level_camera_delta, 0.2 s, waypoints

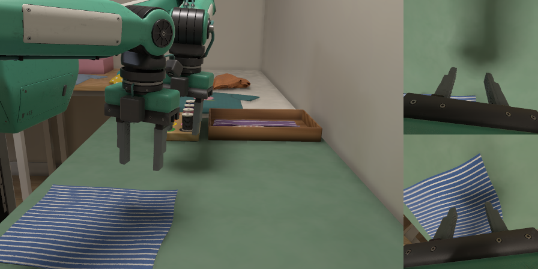R -100 226 591, -6 100 3, 95 7 -30, 51. L -40 224 783, -7 100 4, 96 8 -29, 50. Base. Camera 321, 0 29 96, 100 -1 0

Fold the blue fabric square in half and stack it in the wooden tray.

R480505455498483494500 L450510460498489497500 B500500500
